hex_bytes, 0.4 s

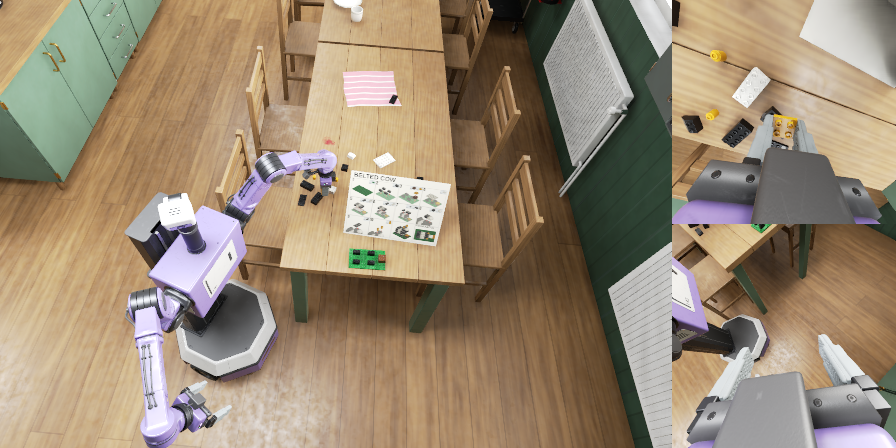R -301 1348 268, 41 77 49, 77 0 -64, 94. L 12 1598 1230, 0 100 1, 9 1 -100, 31. Base. Camera 2431, 3 84 55, 100 -4 0

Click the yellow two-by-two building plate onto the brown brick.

800800800800800800000835C937108037FB852FCF800800800
